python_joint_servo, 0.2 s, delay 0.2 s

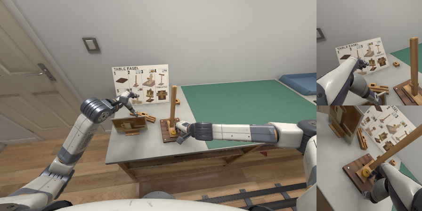R joints 70 51 -104 124 -153 54 -113, 446 -121 44, 0 0 -100, 89 46 0, 25, tips 15 19 124, 14 77 125, 6 43 74, -10 40 66, -22 39 59. L joints 21 31 -19 133 27 -77 54, 519 125 225, 27 -48 -84, -96 -10 -25, 96, tips 15 12 123, 21 -106 124, 4 -106 125, -13 -107 122, -28 -104 102. Torso joints 720. Base. Camera 131 1 630, 69 1 -72, 2 -100 0
right.servo_j([1.223, 0.893, -1.809, 2.172, -2.673, 0.951, -1.968])
right.gripper.move(0.025)
right.move_thumb(0.015, 0.019, 0.124)
right.move_index(0.014, 0.077, 0.125)
right.move_middle(0.006, 0.043, 0.074)
right.move_ring(-0.010, 0.040, 0.066)
right.move_little(-0.022, 0.039, 0.059)
left.servo_j([0.359, 0.538, -0.330, 2.313, 0.477, -1.349, 0.944])
left.gripper.move(0.096)
left.move_thumb(0.015, 0.012, 0.123)
left.move_index(0.021, -0.106, 0.124)
left.move_middle(0.004, -0.106, 0.125)
left.move_ring(-0.013, -0.107, 0.122)
left.move_little(-0.028, -0.104, 0.102)
torso.move(0.720)
base.move(0.000, 0.000, 0.000)

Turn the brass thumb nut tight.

right.servo_j([1.199, 0.864, -1.804, 2.212, -2.708, 1.010, -1.928])
right.gripper.move(0.022)
right.move_thumb(0.015, 0.020, 0.124)
right.move_index(0.015, 0.070, 0.124)
right.move_little(-0.021, 0.039, 0.058)
left.servo_j([0.357, 0.540, -0.328, 2.312, 0.479, -1.347, 0.943])
